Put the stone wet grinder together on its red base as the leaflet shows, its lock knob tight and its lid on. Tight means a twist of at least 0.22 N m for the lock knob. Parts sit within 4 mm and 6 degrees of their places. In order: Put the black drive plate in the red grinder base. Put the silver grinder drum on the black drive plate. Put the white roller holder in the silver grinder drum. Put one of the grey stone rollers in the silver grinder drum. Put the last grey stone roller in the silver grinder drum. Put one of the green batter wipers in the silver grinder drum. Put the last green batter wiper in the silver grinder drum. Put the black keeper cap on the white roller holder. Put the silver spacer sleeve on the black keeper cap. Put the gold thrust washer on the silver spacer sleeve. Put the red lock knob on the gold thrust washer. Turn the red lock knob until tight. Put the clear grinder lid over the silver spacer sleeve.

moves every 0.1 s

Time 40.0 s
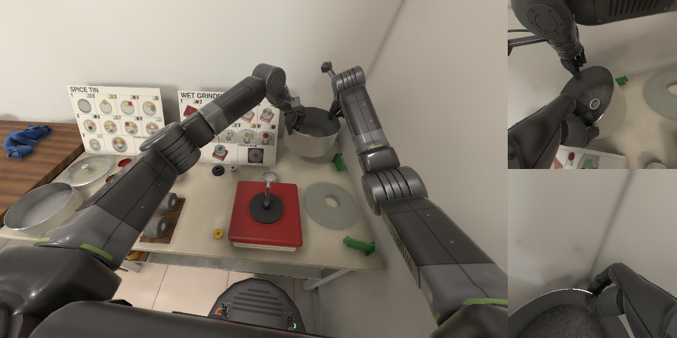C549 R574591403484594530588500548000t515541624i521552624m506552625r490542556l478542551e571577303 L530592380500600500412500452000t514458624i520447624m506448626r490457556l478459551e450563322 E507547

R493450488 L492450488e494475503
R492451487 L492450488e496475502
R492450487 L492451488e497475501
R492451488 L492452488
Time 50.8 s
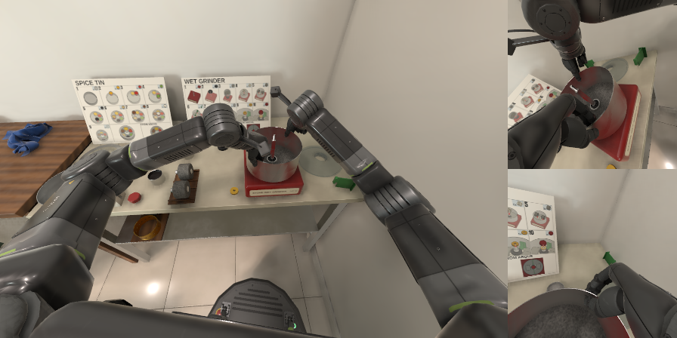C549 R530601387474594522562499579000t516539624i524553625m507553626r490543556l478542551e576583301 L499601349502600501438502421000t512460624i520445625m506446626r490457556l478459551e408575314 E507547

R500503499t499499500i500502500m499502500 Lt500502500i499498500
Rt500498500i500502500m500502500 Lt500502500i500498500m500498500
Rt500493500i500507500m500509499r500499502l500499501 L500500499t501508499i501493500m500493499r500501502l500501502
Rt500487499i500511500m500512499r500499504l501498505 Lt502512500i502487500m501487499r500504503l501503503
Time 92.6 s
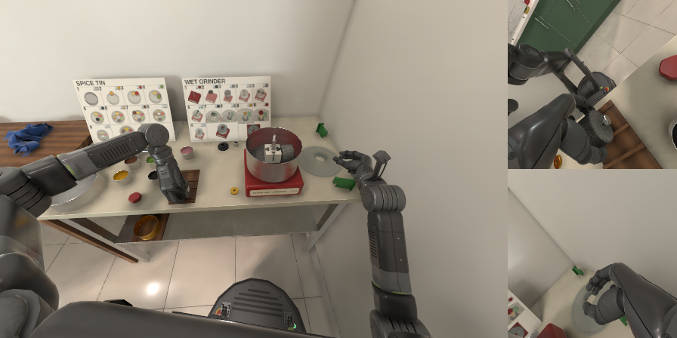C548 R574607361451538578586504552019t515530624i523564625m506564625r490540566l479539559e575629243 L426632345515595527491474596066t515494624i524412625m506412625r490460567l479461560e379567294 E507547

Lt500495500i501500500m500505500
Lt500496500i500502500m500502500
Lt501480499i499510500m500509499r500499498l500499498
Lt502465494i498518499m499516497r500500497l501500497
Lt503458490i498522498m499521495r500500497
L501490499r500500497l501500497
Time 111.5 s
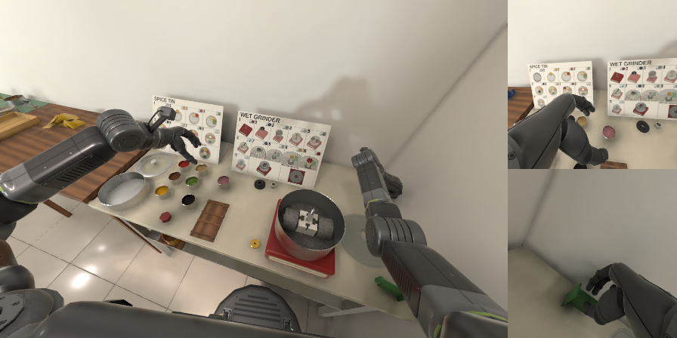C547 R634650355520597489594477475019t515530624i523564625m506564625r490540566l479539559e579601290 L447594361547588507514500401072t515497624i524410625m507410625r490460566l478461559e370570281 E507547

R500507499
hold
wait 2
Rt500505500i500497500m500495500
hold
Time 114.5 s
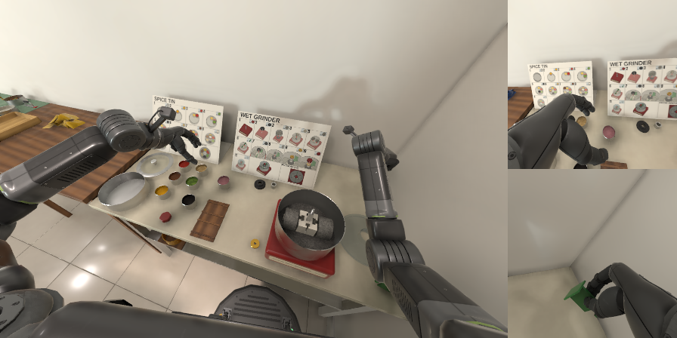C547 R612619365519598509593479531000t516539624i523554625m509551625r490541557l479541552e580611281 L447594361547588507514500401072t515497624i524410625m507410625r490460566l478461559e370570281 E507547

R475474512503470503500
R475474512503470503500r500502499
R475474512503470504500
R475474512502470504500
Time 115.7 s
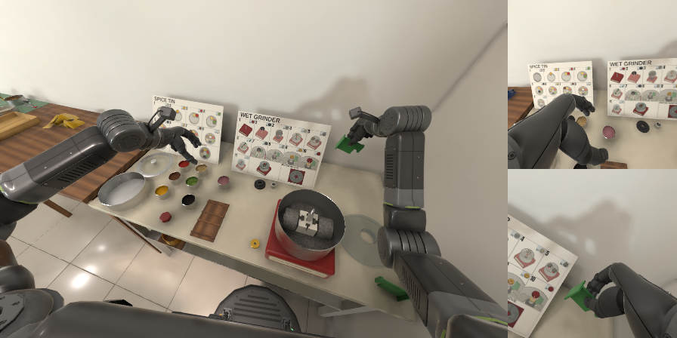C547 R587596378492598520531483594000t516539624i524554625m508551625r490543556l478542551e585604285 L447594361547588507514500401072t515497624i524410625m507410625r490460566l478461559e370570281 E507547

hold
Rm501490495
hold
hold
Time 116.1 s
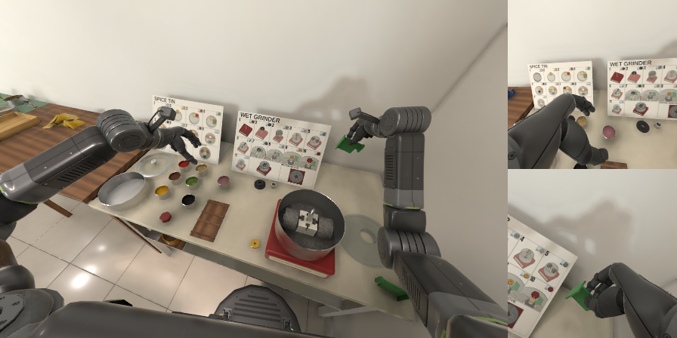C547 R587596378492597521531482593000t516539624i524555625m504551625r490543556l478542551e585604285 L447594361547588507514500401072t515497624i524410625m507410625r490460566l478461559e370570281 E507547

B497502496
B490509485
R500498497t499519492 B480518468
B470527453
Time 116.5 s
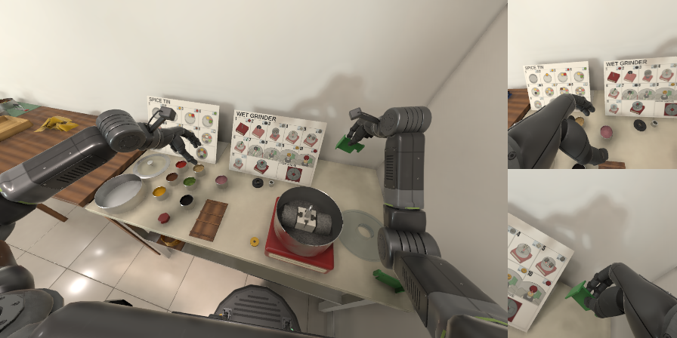C547 R586597377492598521531483594000t516539624i524555625m504551625r490543556l478542551e583604283 L447594360546588506514500401072t515497624i524410625m507410625r490460566l478461559e368570279 E507547

B462534442
B458539434
B456541431
B457540432
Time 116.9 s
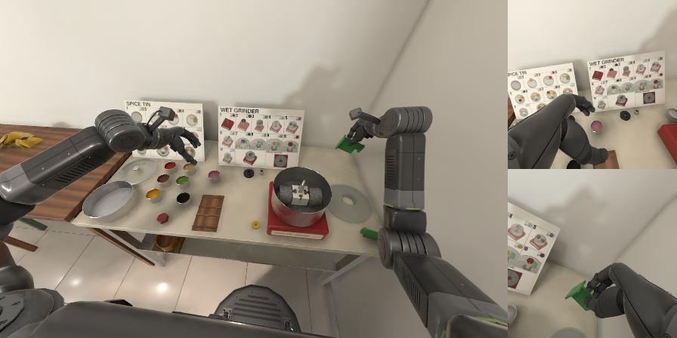C547 R587596378492597521531482593000t516539624i524555625m504551625r490543556l478542551e585604285 L447594361547588507514501401072t515497624i524410625m507410625r490460566l478461559e370570281 E507547

B462535439
B469530449
B477521464
B487511480
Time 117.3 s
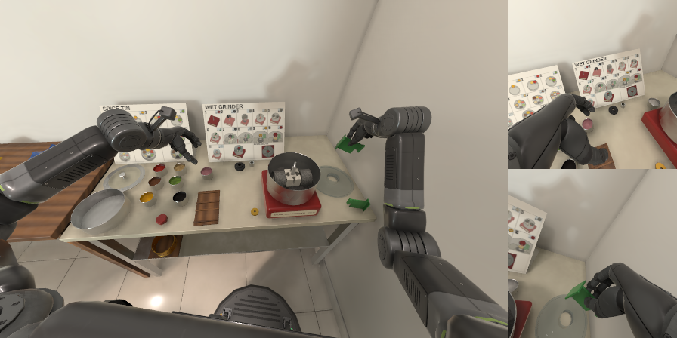C547 R587596378492597521531482593000t516539624i524555625m504551625r490543556l478542551e586604284 L447594361547588507514501401072t515497624i524410625m507410625r490460566l478461559e371570283 E507547

hold
Rt498518492i498492497m501489494
hold
hold
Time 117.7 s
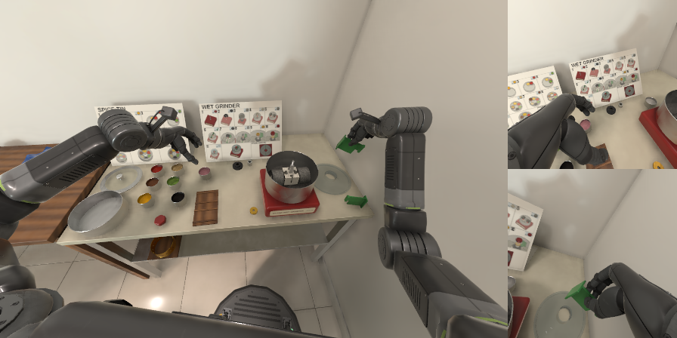C547 R587597378492597521531483593000t516539624i524554625m506551625r490543556l478542551e584604284 L447594361546588507514500401072t515497624i524410625m507410625r490460566l478461559e370570281 E507547

hold
Rm499491495
hold
hold
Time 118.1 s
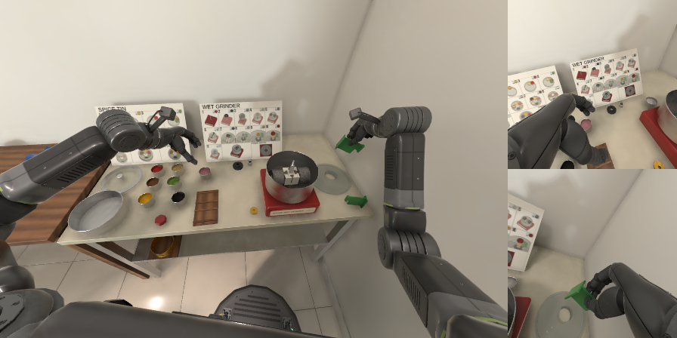C547 R587596378492597521531482593000t516539624i524554625m508551625r490543556l478542551e585604285 L447594361547588507514500401072t515497624i524410625m507410625r490460566l478461559e371570281 E507547

hold
hold
hold
R496498496500494500500
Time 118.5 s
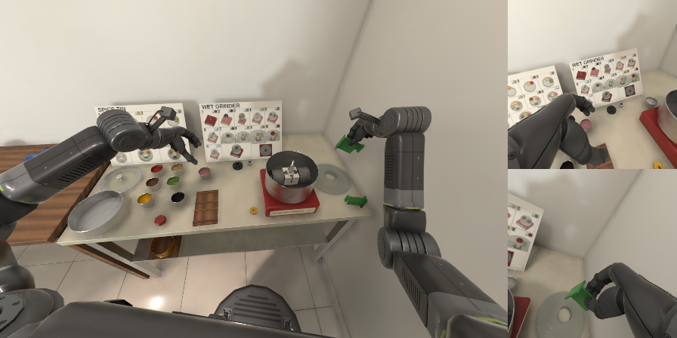C547 R587596378492597521531482593000t516538624i524554625m508551625r490543556l478542551e585604285 L447594361547588507514500401072t515497624i524410625m507410625r490460566l478461559e370570281 E507547

R491498493499487499500
R486497491498479498500
R482496489498474498500
R480496489498472498500
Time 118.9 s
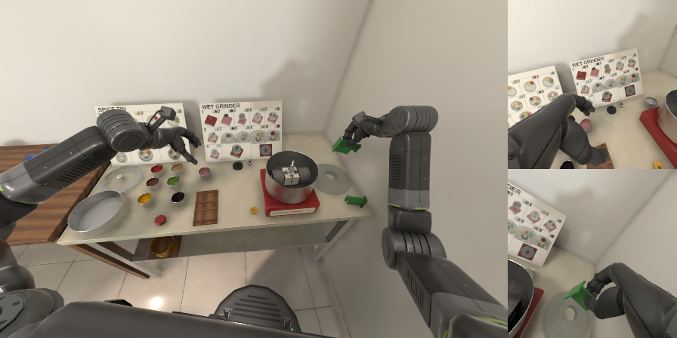C547 R582596375490598517506484599000t516538624i524554625m508551625r490543556l478542551e587603284 L447594361547588507514500401072t515497624i524410625m507410625r490460566l478461559e370570281 E507547

R479496488498471498500
R479496488498471498500
R478496488499470498500t498519493i498494498m497490495
R478496488499470498500
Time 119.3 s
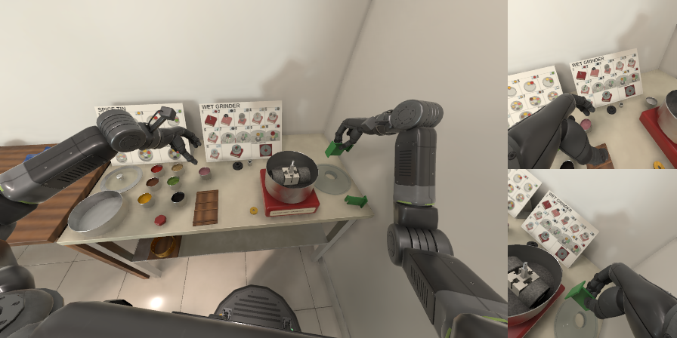C547 R573595370488599510467487593000t516538624i524554625m508551625r490543556l478542551e589600286 L447594361547588507514500401072t515497624i524410625m507410625r490460566l478461559e370570281 E507547

R478496487499471498500
R478496487500471497500
R478496487500471497500
R478496488500470497500
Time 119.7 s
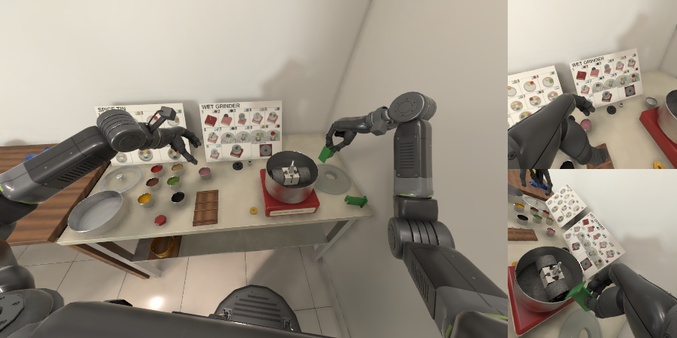C547 R564594366490599504432490573000t516539624i523555625m506551625r490543556l478542551e589597289 L447594361547588507514500401072t515497624i524410625m507410625r490460566l478461559e370570281 E507547

R478495488501470498500
R478496487501470498500e504484509
R479497487501471497500e510481507
R479498487501471497500e511478507
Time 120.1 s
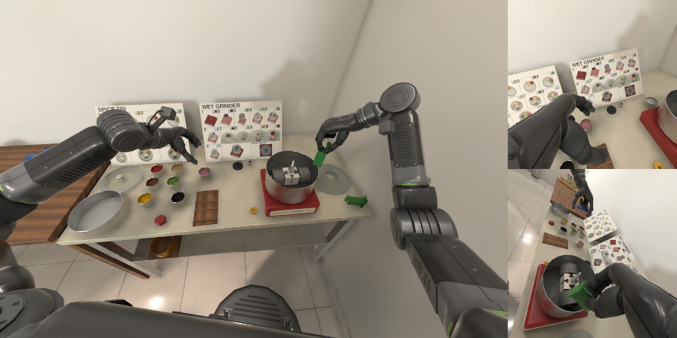C547 R555592361492600502408492539000t516539624i523555625m506551625r490543556l478542551e590591292 L447594361547588507514500401072t515497624i524410625m507410625r490460566l478461559e371570281 E507547

R476500486502471498500m499489494e506481507
R474505484502471499500e503484507
R471510483502471499500e500488506
R469517482502473499500e499492505
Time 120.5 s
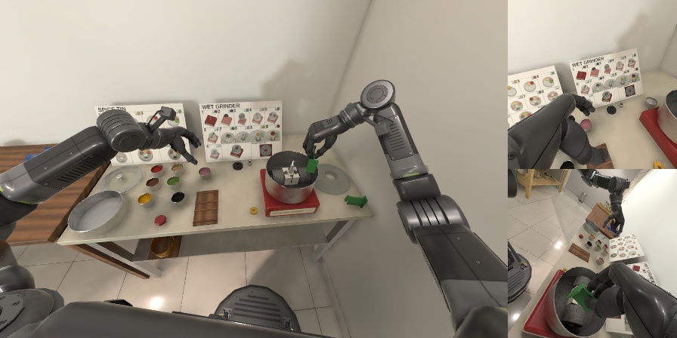C547 R544595355495600502400495500000t515539624i523555625m502550625r490543556l478542551e591585295 L447594361547588507514500401072t515497624i524410625m507410625r490460566l478461559e370570281 E507547

R470520482502476499500t499519492i499492497m503489493e495498504
R478520486501483499500
R486515491501490500500
R494509495501495500500t497519492i498493497m498491494
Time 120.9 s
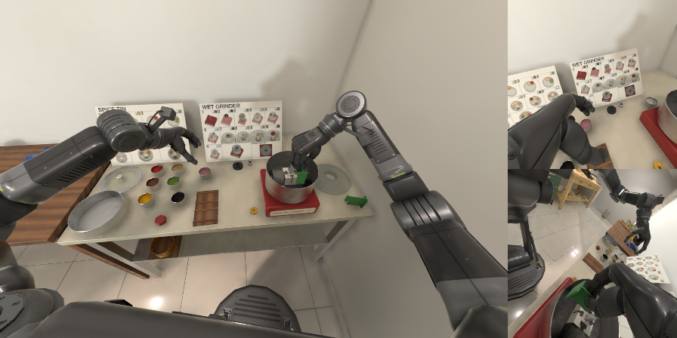C547 R535602350496600503403497474000t516538624i524554625m508550624r490543556l478542551e589585296 L447594361547588507514500401072t515497624i524410625m507410625r490460566l478461559e371570281 E507547

hold
R501499499500500500500
hold
hold
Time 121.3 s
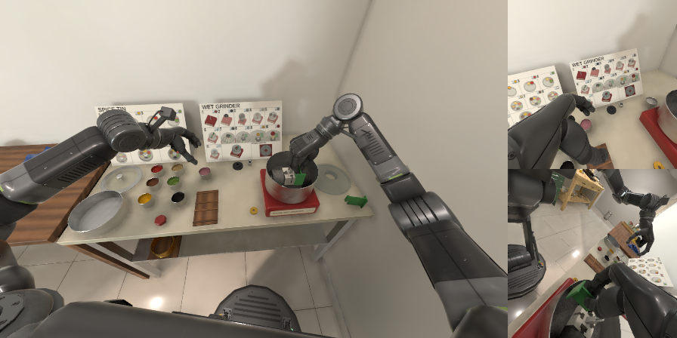C547 R534603350496600503404497473000t516538624i523554625m508550624r490543556l478542551e589586296 L447594361547588507514500401072t515497624i524410625m507410625r490460566l478461559e371570281 E507547

hold
R501506498499498500500
R502514498498497500500
R502522498498498499500
R502525498499499499500
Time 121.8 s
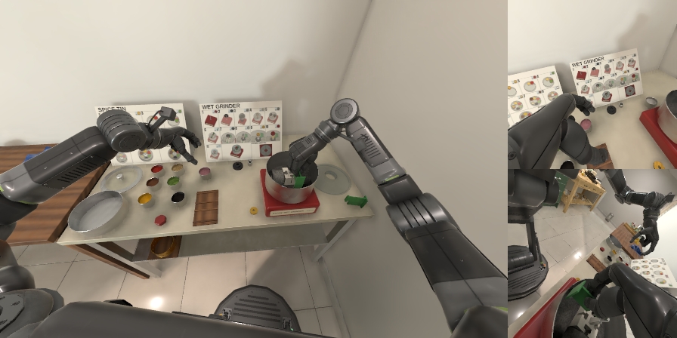C547 R535608350496600501405497470000t516538624i523554625m508550624r490543556l478542551e588587295 L447594361547588507514500401072t515497624i524410625m507410625r490460566l478461559e371570281 E507547

R501523498
R501518499
R501509499
hold
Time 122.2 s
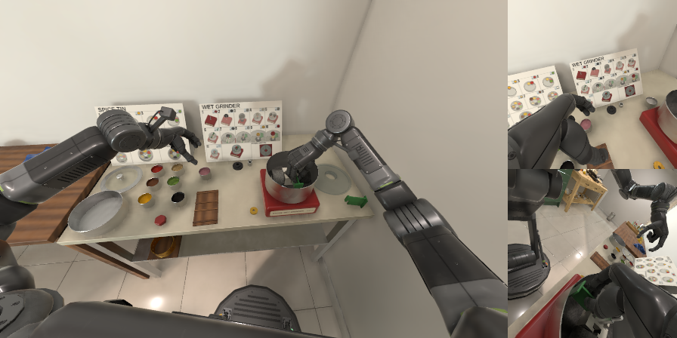C547 R535616350497600500405497470000t516538624i523554625m508550624r490543556l478542551e588590294 L447594361547588507514500401072t515497624i524410625m507410625r490460566l478461559e371570281 E507547

hold
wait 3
R501501499
R501503499499501500500
R501506499
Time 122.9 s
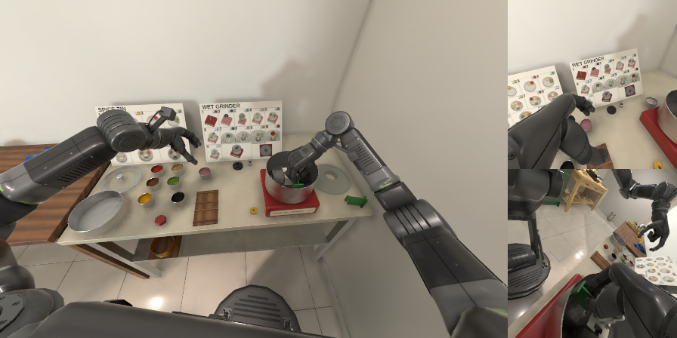C547 R535617350497600500405497470000t516538624i523554625m508550624r490543556l478542551e588591293 L447594361547588507514500401072t515497624i524410625m507410625r490460566l478461559e371570281 E507547

R500506499
R500504499
hold
hold
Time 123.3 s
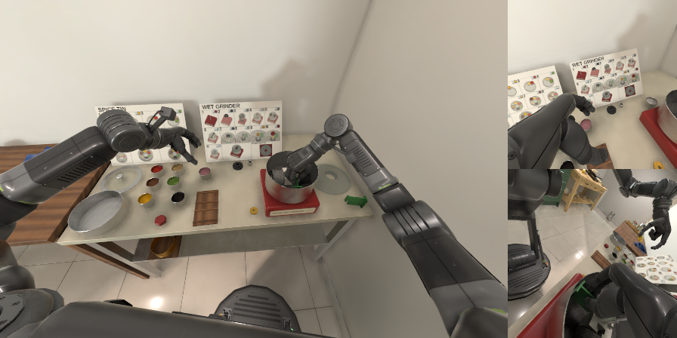C547 R535619350497600499404497471000t516539624i523554625m508550624r490543556l478542551e588591293 L447594361547588507514500401072t515497624i524410625m507410625r490460566l478461559e371570281 E507547

hold
hold
R501495499
R501492499i499494497
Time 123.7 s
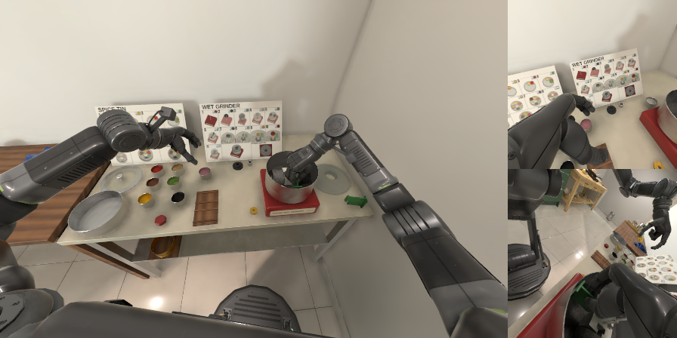C547 R535618350497600499404497471000t516539624i523554625m508550624r490543556l478542551e588591293 L447594361547588507514500401072t515497624i524410625m507410625r490460566l478461559e371570281 E507547

R501492499
hold
hold
hold
hold
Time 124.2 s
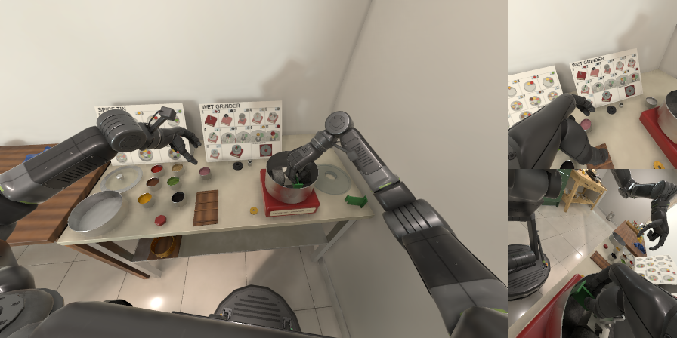C547 R535617350497600499404497471000t516539624i523555624m508551624r490543556l478542551e588591294 L447594361547588507514500401072t515497624i524410625m507410625r490460566l478461559e371570281 E507547

R501503498502500504500
R501506498504500506500
R502505498503500505500
hold
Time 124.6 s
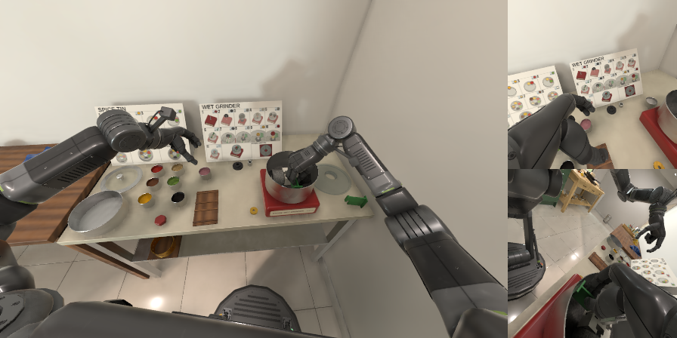C547 R534618350491600503405492470000t516539624i523555624m508551624r490543556l478542551e589593291 L447594361547588507514500401072t515497624i524410625m507410625r490460566l478461559e370570281 E507547

hold
hold
hold
R500507500498500500500
R500515500495500500500
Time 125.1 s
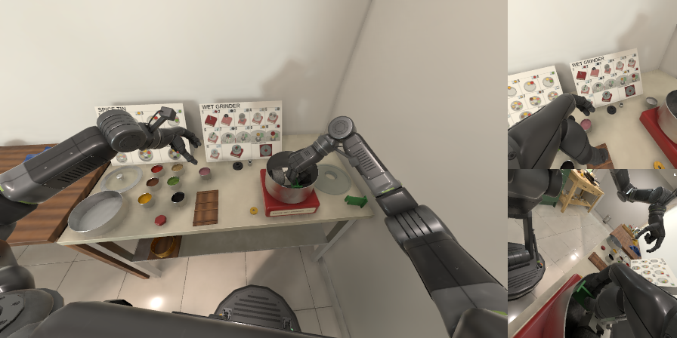C547 R534619350491600502405492471000t516539624i523555624m508551624r490543556l478542551e589593292 L447594361547588507514500401072t515497624i524410625m507410625r490460566l478461559e371570281 E507547

R500519500
R501519501i499494499m497489495
R501520500499500499500
R501517500
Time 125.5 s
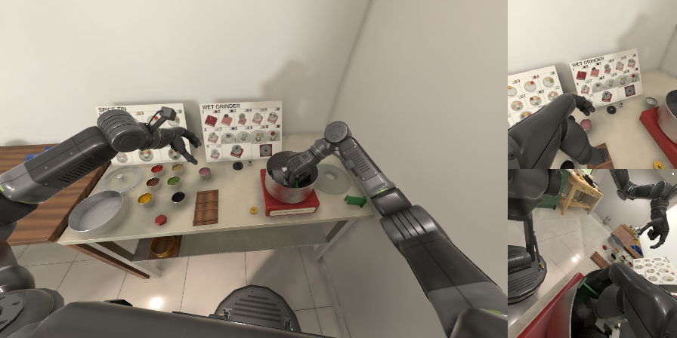C547 R534624350491600498405491471000t515540624i524556626m503551624r490543556l478542551e587594292 L447594361547588507514500401072t515497624i524410625m507410625r490460566l478461559e371570282 E507547

R501512499i499492497m502491496
hold
R502507499
Rm501489495
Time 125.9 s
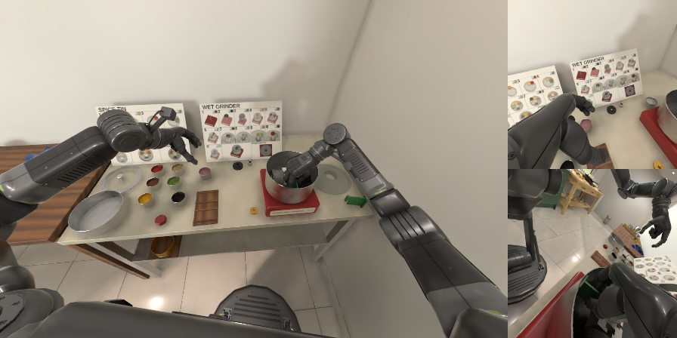C547 R534626351491600498405491471000t515540624i524556625m505551625r490543556l478542551e587595292 L447594361547588507514500401072t515497624i524410625m507410625r490460566l478461559e371570281 E507547

hold
hold
R502504498t498517493m498488493
R502501498
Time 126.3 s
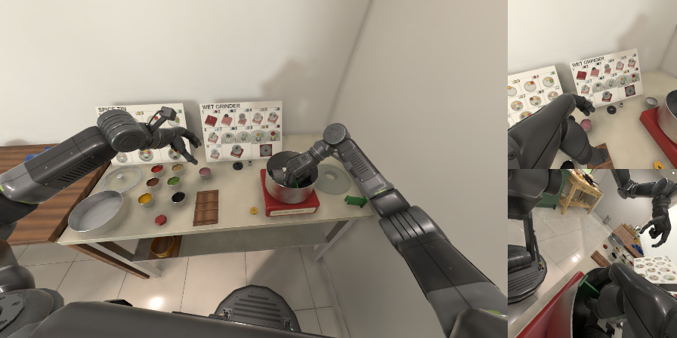C547 R534626351491600498405491471000t515539624i524555625m509551625r490543556l478542551e587595292 L447594361547588507514500401072t515497624i524410625m507410625r490460566l478461559e371570281 E507547

R502499498500500496500
R501498499501500494500
R501498499501500495500
hold
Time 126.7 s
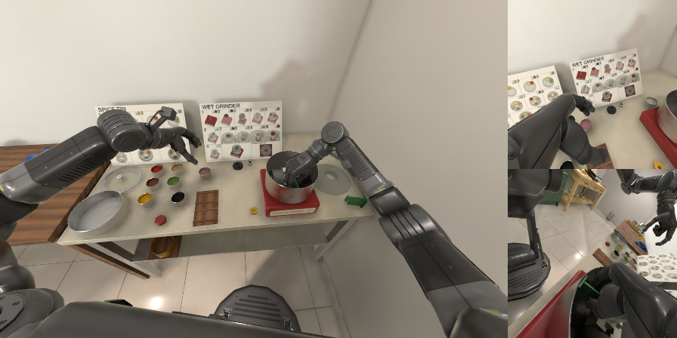C547 R534625350497600499404496471000t515539624i524555625m509551625r490543556l478542551e586594292 L447594361547588507514500401072t515497624i524410625m507410625r490460566l478461559e371570281 E507547

hold
hold
hold
R500498498t499518493i498494497m496487492
hold
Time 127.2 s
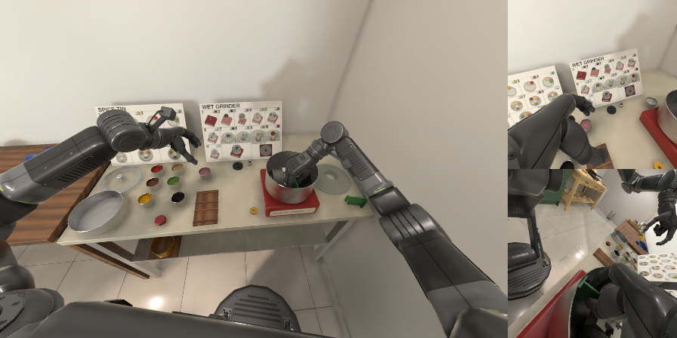C547 R534625350497600499404497471000t515539624i524555625m509551625r490543556l478542551e586594292 L447594361547588507514500401072t515497624i524410625m507410625r490460566l478461559e371570281 E507547

R501498499
hold
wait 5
R501498499498500499500t500518494i499494498m496486492
R501497499496500499500
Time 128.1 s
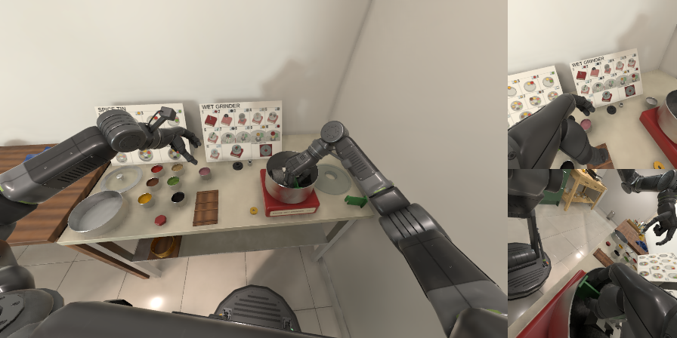C547 R534625350497600498404497471000t516539624i524555625m508551625r490543556l478542551e586593293 L447594361547588507514500401072t515497624i524410625m507410625r490460566l478461559e371570281 E507547

R501496499495500498500
R502497499496500498500
R501498499497500499500
R501499499
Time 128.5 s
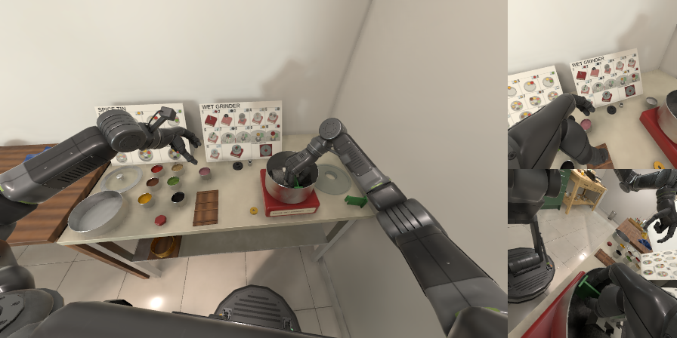C547 R535624350499600492404497471000t516539624i524556625m507551625r490543556l478542551e585592295 L447594361547588507514500401072t515497624i524410625m507410625r490460566l478461559e371570281 E507547

R501499499
hold
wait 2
R500499500
R500500500
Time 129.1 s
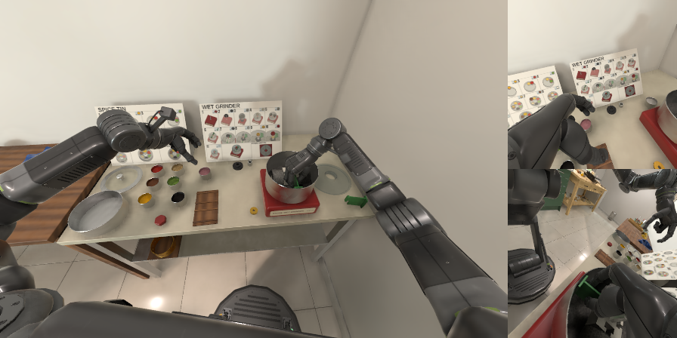C547 R535624350499600492404497471000t516539624i524556625m507551625r490543556l478542551e584591295 L447594361547588507514500401072t515497624i524410625m507410625r490460566l478461559e371570281 E507547

R501501499
R501502499
R501503499
hold
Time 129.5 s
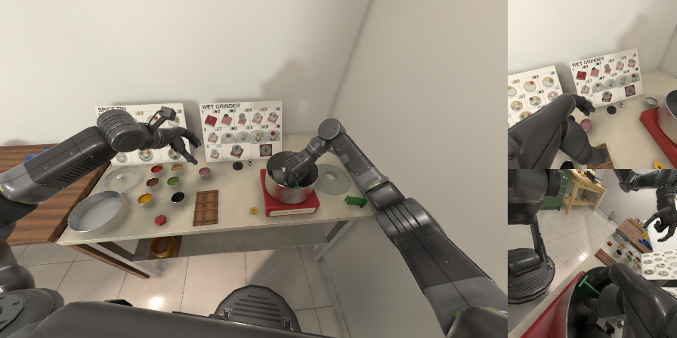C547 R534625350499600492404497471000t516539624i524556625m507551625r490543556l478542551e584592295 L447594361547588507514500401072t515497624i524410625m507410625r490460566l478461559e371570281 E507547

hold
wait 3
R501500499501500500500
R501502499
R501504498
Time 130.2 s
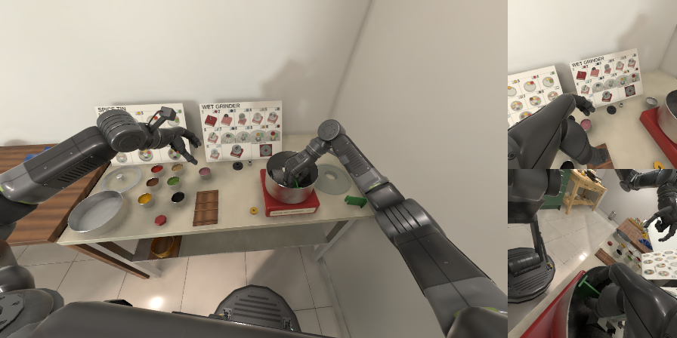C547 R534626350500600493404497471000t516539624i524556625m507551625r490543556l478542551e584592295 L447594361547588507514500401072t515497624i524410625m507410625r490460566l478461559e371570281 E507547

R501505498501500501500
R501504499
R501503499
R501502499501500500500
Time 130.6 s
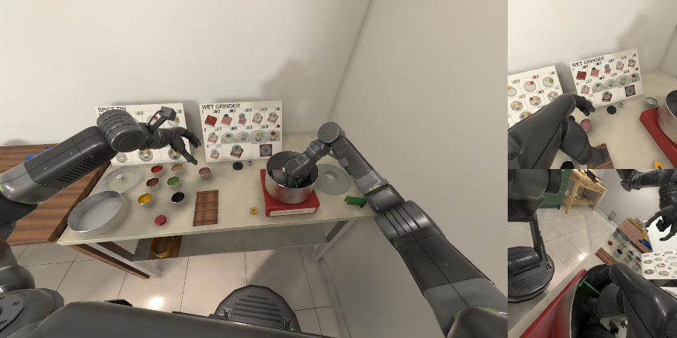C547 R534628350499600493404497471000t516539624i524556625m507551625r490543556l478542551e584593294 L447594361547588507514500401072t515497624i524410625m507410625r490460566l478461559e371570281 E507547

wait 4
Rt500509497i499496499m499493496
Rt499500500i500499500m500499500
Rt500499500i500501500m500501500
Rt500499500i500502500m500502500
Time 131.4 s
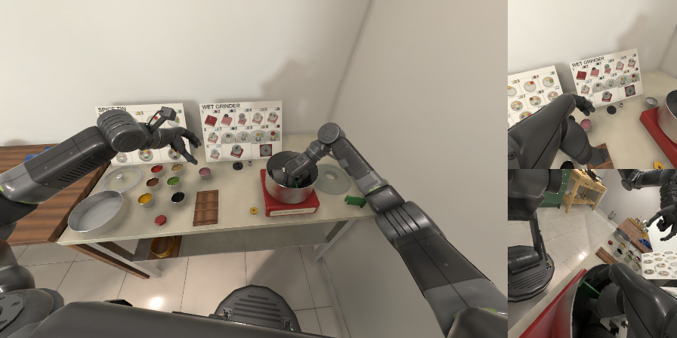C547 R535628351499600494404497471002t516537625i524556625m507552626r490543556l478542551e584593294 L447594361547588507514500401072t515497624i524410625m507410625r490460566l478461559e371570281 E507547

Rt500499500i500503500m500502500
Rt500498500i500503500m500503500
Rt500494500i500506500m500508500r500498504l500499503
Ri500504500
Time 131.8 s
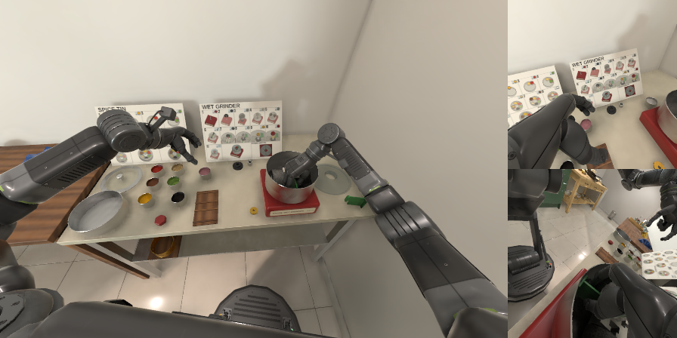C547 R535628350499600494404497471008t516535625i524560625m507556626r490543556l478541551e584593294 L447594361547588507514500401072t515497624i524410625m507410625r490460566l478461559e371570281 E507547

Rt499497500i499502500r500498507l501498506
Rr500500504
R501498499r500500504l500500503
Rr500500502l500500502
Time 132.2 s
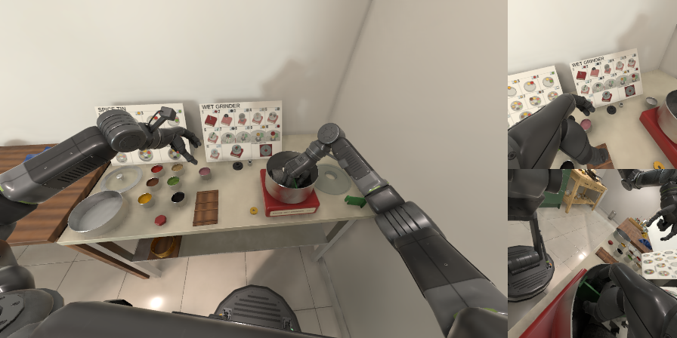C547 R535628350499600494404497471015t515532625i523562625m507562626r490541563l479539557e584593294 L447594361547588507514500401072t515497624i524410625m507410625r490460566l478461559e371570281 E507547

R501496498502501501500r500500502l500500502
R502493496506502503500r500500502
R502490495511504504500
R503488495514505505500r500499501
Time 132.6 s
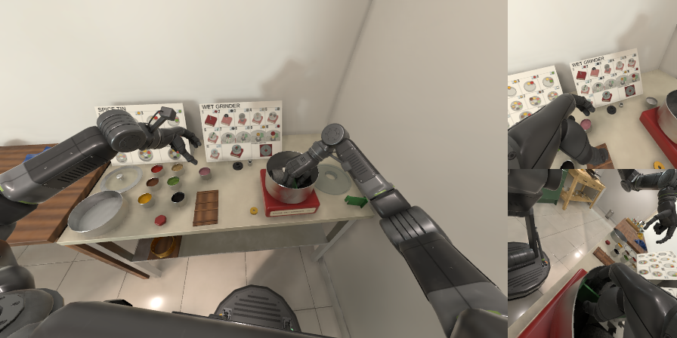C547 R535626350496600502404497474015t515532625i523562625m507562626r490541565l478539559e588595290 L447594361547588507514500401072t515497624i524410625m507410625r490460566l478461559e371570281 E507547

R503488495514505505500r500499501
R502490496511504504500
R501494497507503503500
hold
